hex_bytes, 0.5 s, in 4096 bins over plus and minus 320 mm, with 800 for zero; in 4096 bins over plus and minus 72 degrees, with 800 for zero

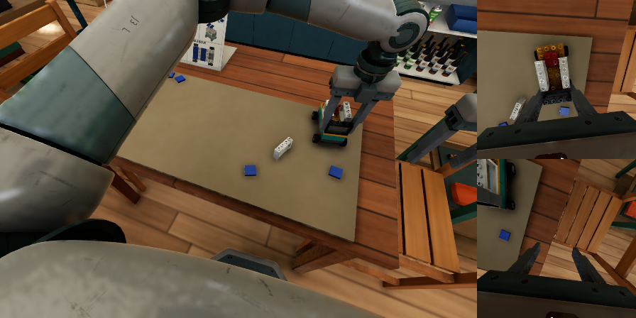R 456 400 258, 0 100 0, 99 0 -16, 82. L 275 429 388, 0 100 0, 99 0 -16, 63. Base. Camera 514, 0 84 55, 100 0 0

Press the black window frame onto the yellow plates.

7FE7FF7FF8008008005BE7FE7FF7FF8037FD7FF63A800800800
